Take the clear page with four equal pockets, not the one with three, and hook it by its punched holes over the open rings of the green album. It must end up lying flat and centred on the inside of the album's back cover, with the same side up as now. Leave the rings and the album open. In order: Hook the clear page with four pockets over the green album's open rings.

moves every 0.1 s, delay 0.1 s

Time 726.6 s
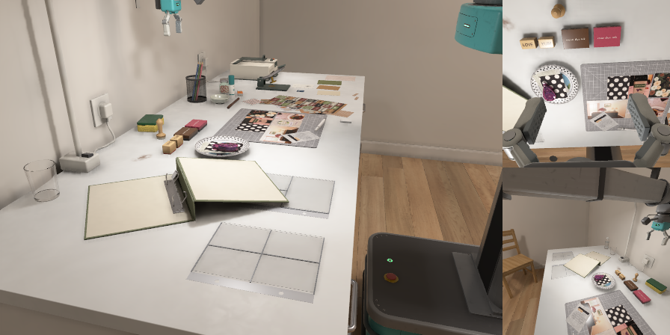C525 R442533560500600500526500597070e467484556

hold
R500501500
R500506500e500506500
R500513500e500513500
R500519500e500519500
R500524500e500521500
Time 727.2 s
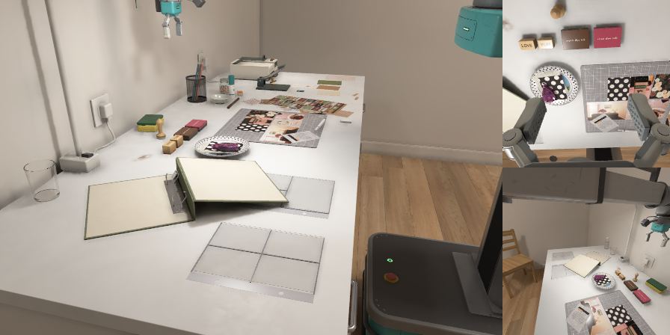C525 R442537560500600500526500597070e467489556

R500528500e500522500
R500528500e500522500
R500529500e500522500
R500528500e500521500
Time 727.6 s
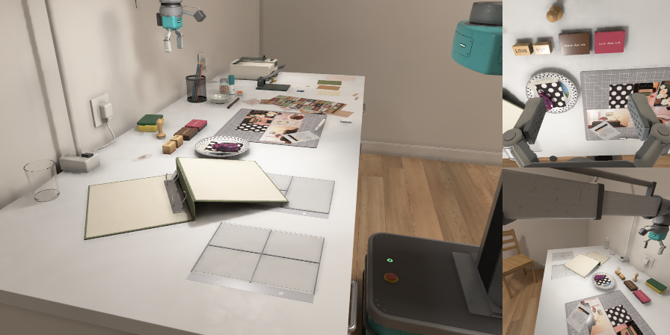C525 R442547560500600500526500597070e467499556

R501528500e500522500
R501528500e500522500
R500528500e500522500
R500528500e500522500
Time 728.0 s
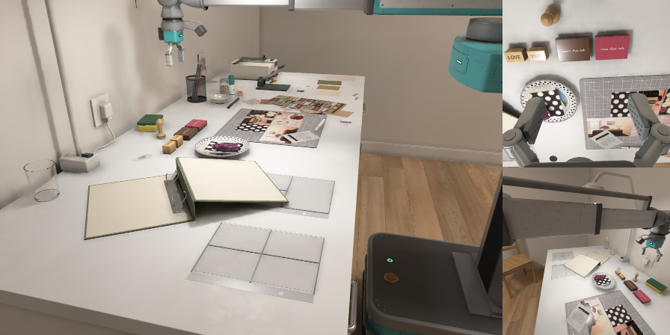C525 R442557560500600500526500597070e467509556

R500528500e500522500
R500528500e500522500
R500527500e500522500
R500524500e500522500
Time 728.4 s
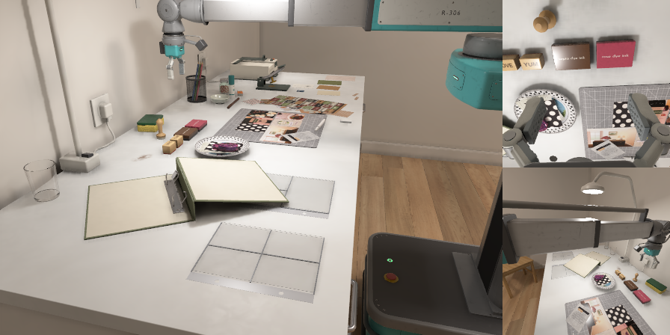C525 R442567560500600500526500597070e467519556

R500517500e500518500
R500508500e500509500
hold
hold
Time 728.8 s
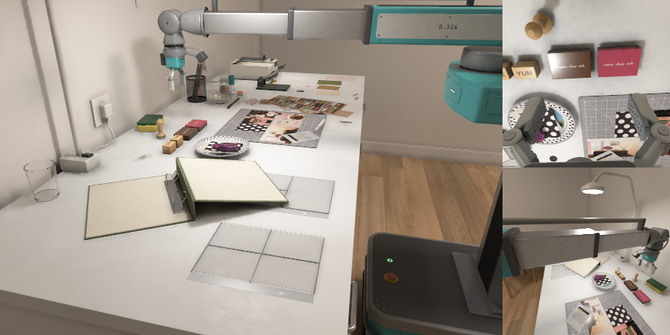C525 R442573560500600500526500597070e467524556

R503500489500497501500
R506500477500493501500
R506499463501489504500
R503499453501486507500
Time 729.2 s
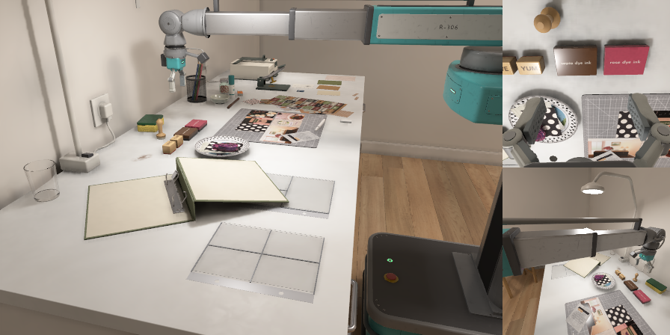C525 R444573554499600500519500598070e470524547

R501498450501485509500
R498498451501485510500
R497497451500485511500
R497496451500485511500
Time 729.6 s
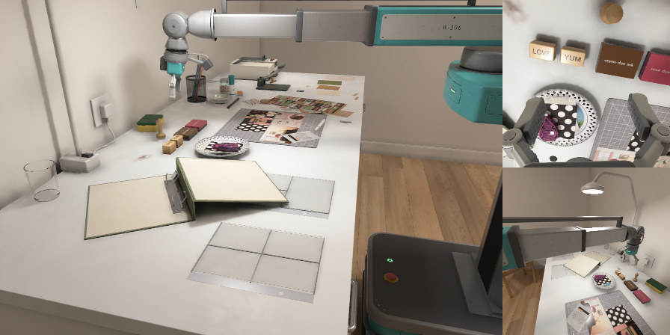C525 R444572532485599500496499600070e477524528

R498496451500486511500
R499495448500486510500
R503496447500486508500
R507497448500486506500
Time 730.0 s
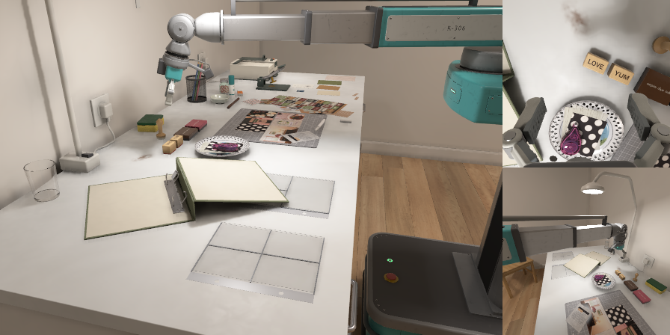C525 R443570509470595495475497597070e484524511

R511498450500486504500
R514499450500486502500
R516500449500486500500
R517500450500486500500
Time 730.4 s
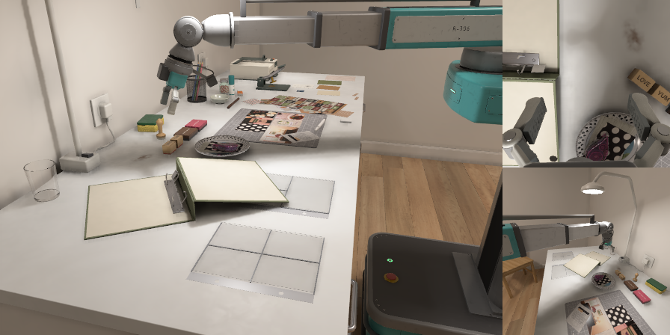C525 R449570487467594489455495589070e490524494

R518500451500486500500
R518500451500486499500
R518500451499486499500
R518500451499486499500
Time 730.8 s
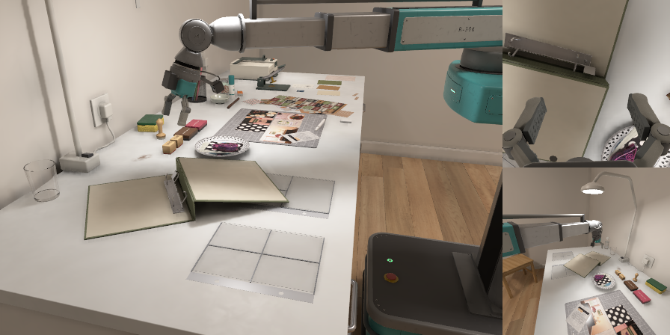C525 R457570465471594483437495578070e496524478

R520500451499486499500
R520500451499486499500
R520499451499487500500
R520499451498487500500
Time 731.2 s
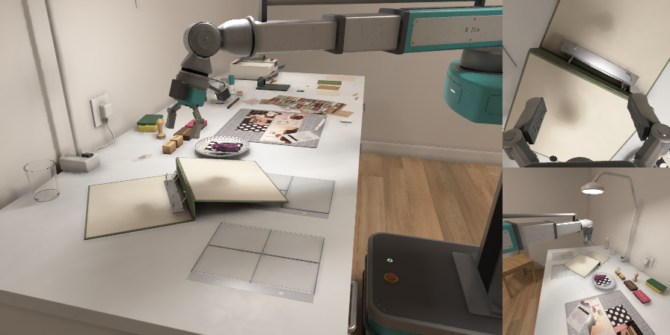C525 R466570444477594476422496563070e502524462

R521499451498486499500
R521500452498486499500
R521499452498486499500
R522499453498486499500
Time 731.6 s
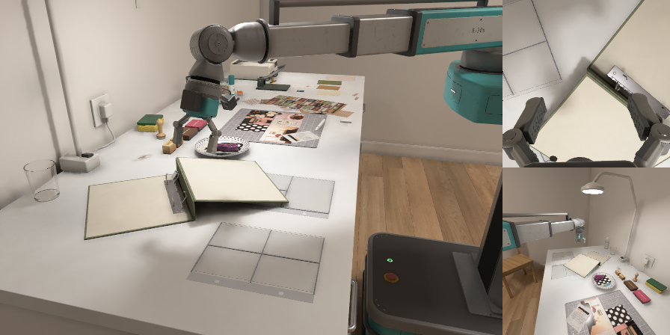C525 R475570422483594470411498545070e507524446

R522499452498486499500
R523499452498487498500
R523498453497487498500
R523498455497487499500
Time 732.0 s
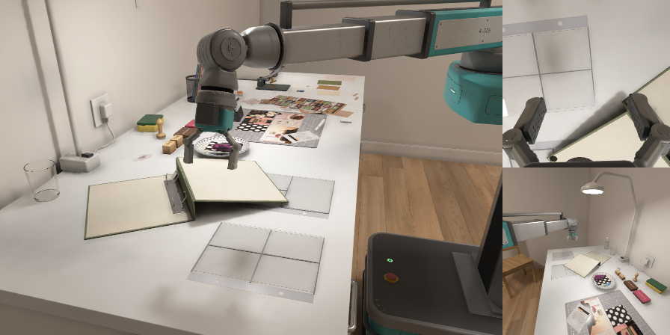C525 R485569401492593465403501526070e512524429

R519498464498489499500
R514498474498492499500
R506499487
R502499496
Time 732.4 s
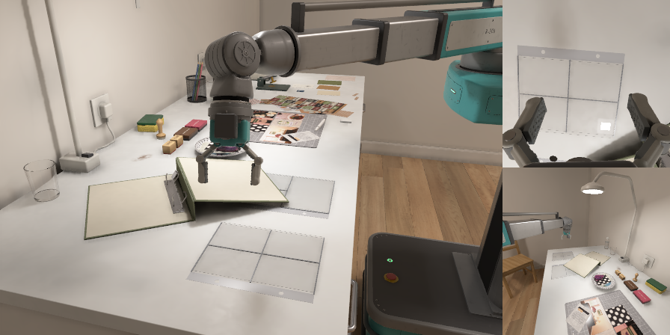C525 R493569387498592461401503512070e515524420

hold
hold
hold
R500500500
R500503500e499503500
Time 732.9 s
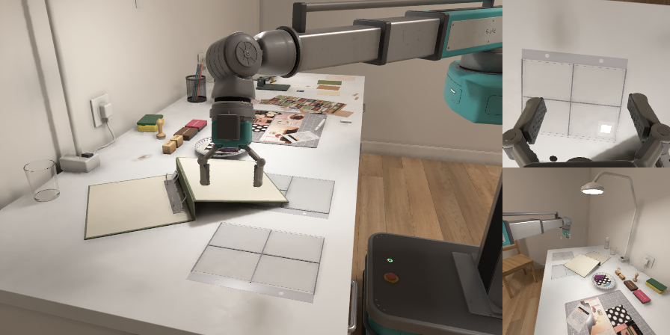C525 R493569387498592461401503512070e515524420

R500509500e499510500
R500517500e499516500
R500523500e499521499
R500528500e499522497
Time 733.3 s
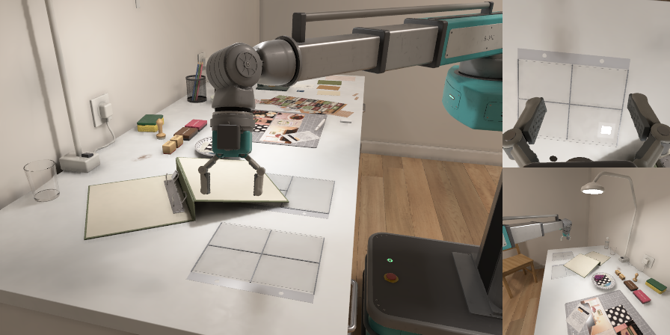C525 R493575387498592461401503512070e515530420

R500529500e499522497
R500528500e499522498
R500527500e499522500
R500527500e499522500
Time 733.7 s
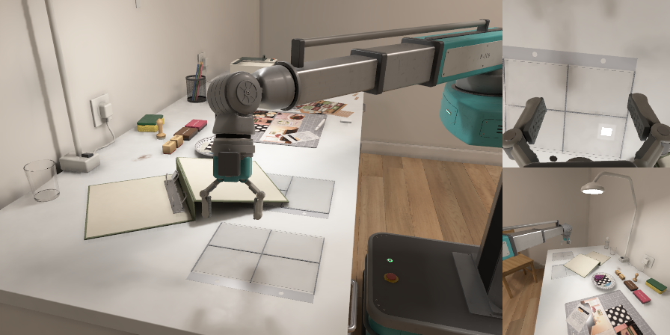C525 R493586387498593462401503512070e515540420

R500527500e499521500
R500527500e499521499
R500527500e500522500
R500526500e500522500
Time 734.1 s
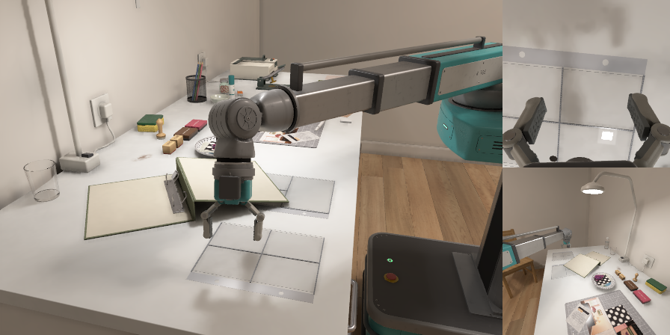C525 R493596387498593462401503512070e515550420

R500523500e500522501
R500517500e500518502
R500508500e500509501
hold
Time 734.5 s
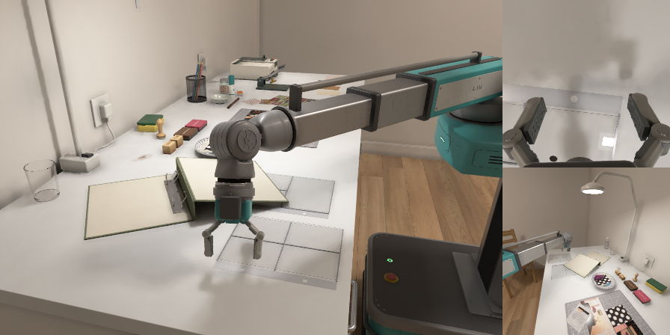C525 R493603387498592461401503512070e515558420

hold
R505500504
R512500508
R518500513
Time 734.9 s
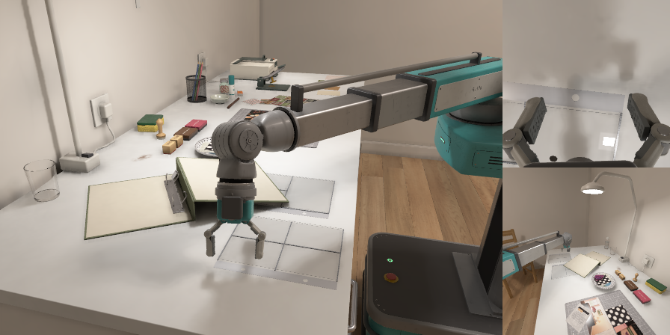C525 R495603388498592461401503512070e517558422

R521500515
R519500514
R514500510
R507500505
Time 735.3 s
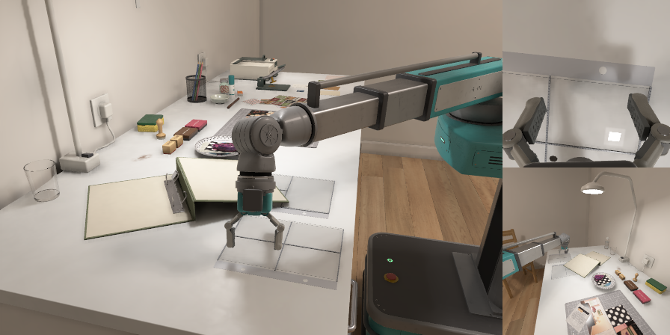C525 R503603394498592461401503512070e525558428

hold
hold
hold
R500500496
R499500492
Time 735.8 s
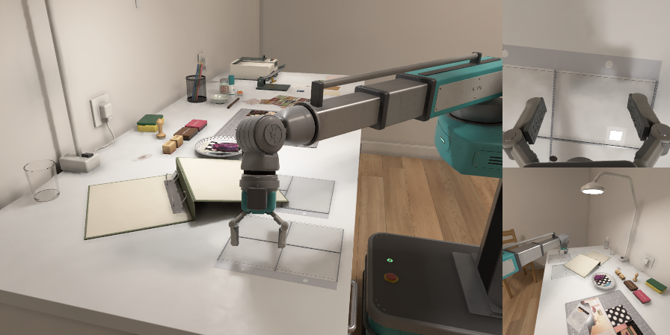C525 R504603394498592461401503512070e525558427

R499500491
R499500492
R500500495
R500500498
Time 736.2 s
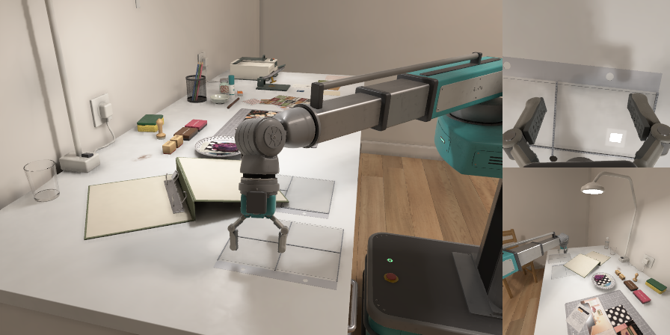C525 R503603391498592461401503512070e525558424

hold
hold
R500502500
R500509500e500509500
R500515500e500515500
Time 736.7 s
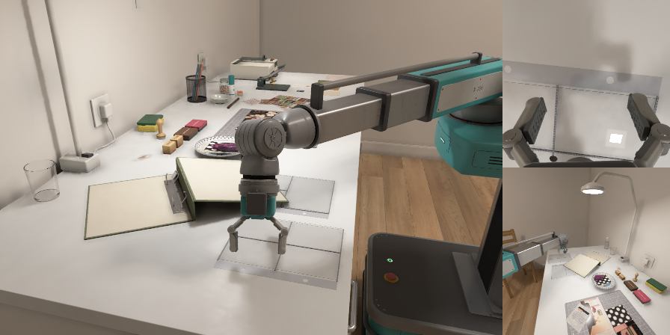C525 R503603390498592461401503512070e525559424

R500517500e500517500
R500513500e500513500
hold
hold
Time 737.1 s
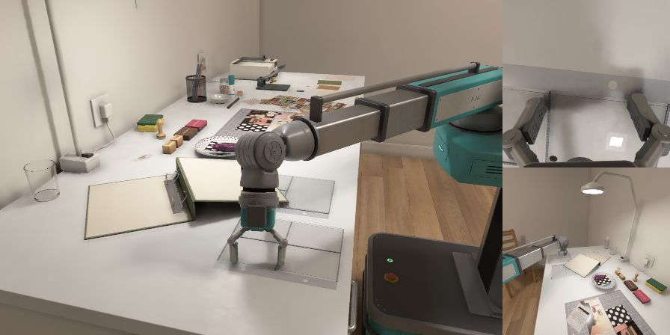C525 R503609390497592460401502512070e525565424

R496502498
R491502495
R482502491
R476501489
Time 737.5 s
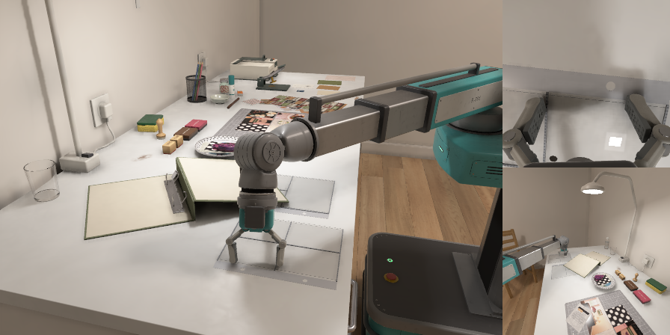C525 R501609390498592461401503512070e521564423

R473501487
R473502487499501500500
R474502487
R474502488500500500500
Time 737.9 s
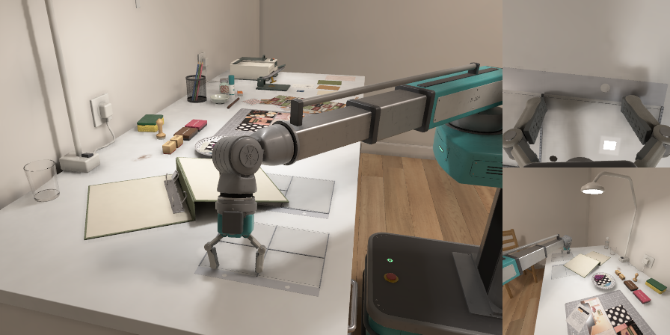C525 R492609385498592460401503513069e512565418

R473502487
R473502487
R472502487
R473501487
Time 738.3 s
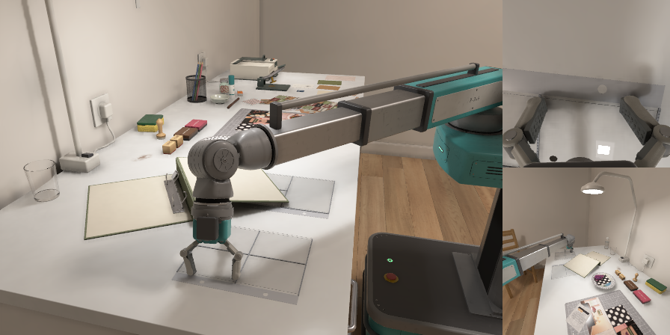C525 R482609381499592460401504512069e501565413

R473501487
R473502487
R474501488
R476501490500502501500
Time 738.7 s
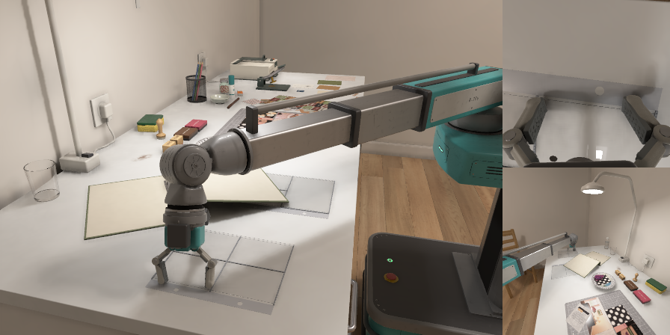C525 R471609376499592460401504512070e491565408

R485501500500508501500
R496501512500514501500
R506501519501518501500
R513502522501520500500
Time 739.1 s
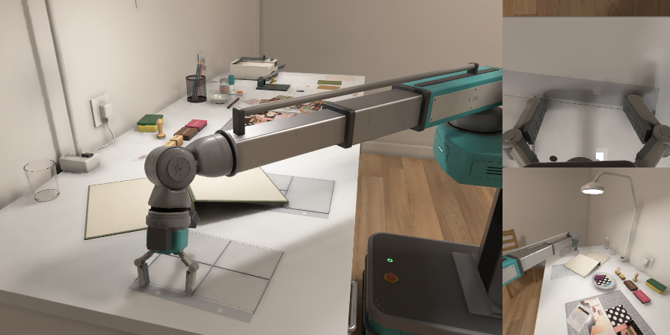C525 R467609377493592461404504526070e493564411

R516502521501520500500
R517501520500520501500
R499501499500500500500
hold
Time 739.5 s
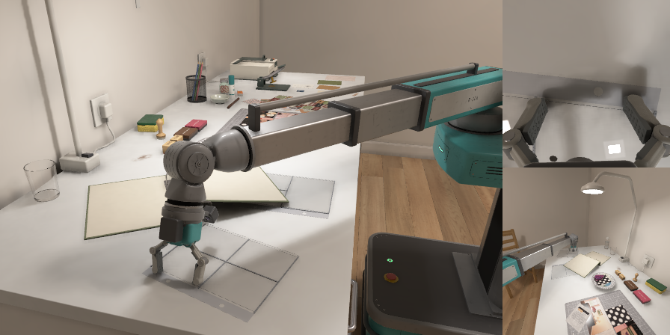C525 R470609381489592462407504537070e496564413

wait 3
R502501503500504500500
R507501508500509500500
R513501514500514500500
R518501519500517499500
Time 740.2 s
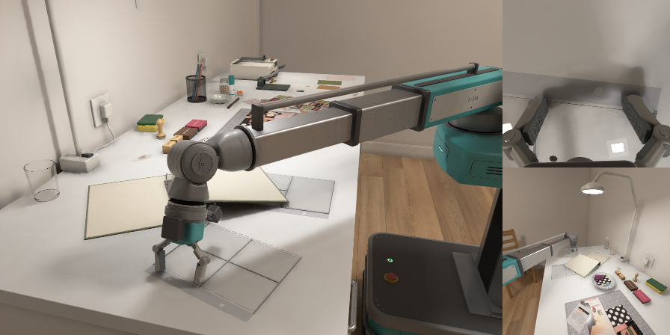C525 R471609383485592464411504545070e501564416

R521501519500519499500
R522501518500520500500
R523501516500519500500
R525501515500519499500
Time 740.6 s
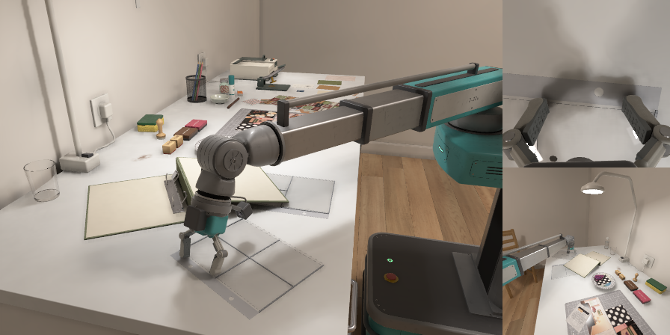C525 R480609391476592469427504568070e514564421

R526501512500519499500
R527501510500519500500
R527501509500519500500
R527501507500519499500
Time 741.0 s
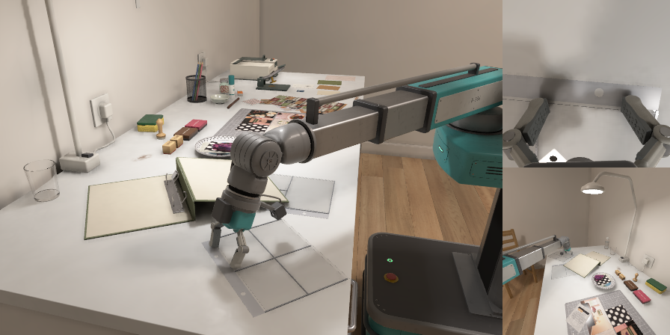C525 R491609397468592477449504586069e528564423

R527501504500519499500
R528501502500520500500
R529501500500520500500
R528501499500519499500
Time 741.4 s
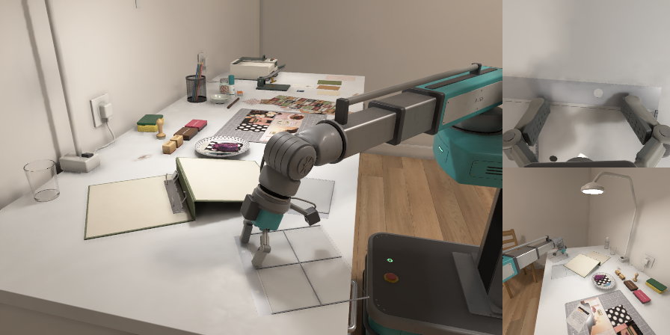C525 R503609399463592487475504597069e542564421

R527501497500519499500
R526500495500518500500
R522500494500515500500
R515500496500511500500
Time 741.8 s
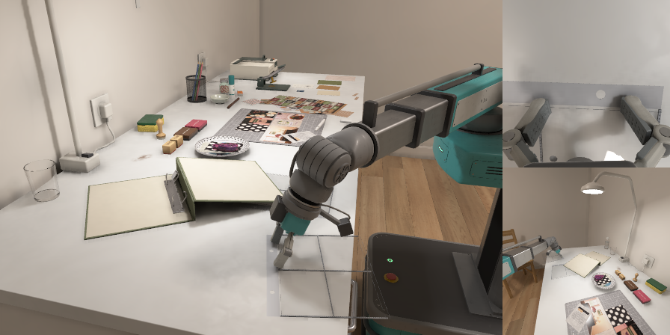C525 R514609397461592497502504600069e552564416

R507500498
R502500499
hold
R500500499
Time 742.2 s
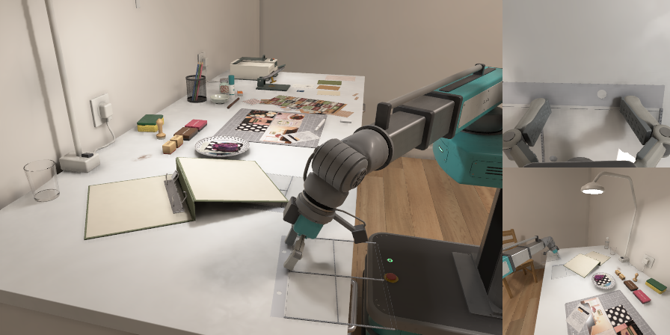C525 R517609397461592500509504600069e554564414

R499500499
R495500501
R490500503
R484500505
R479500506500500500500
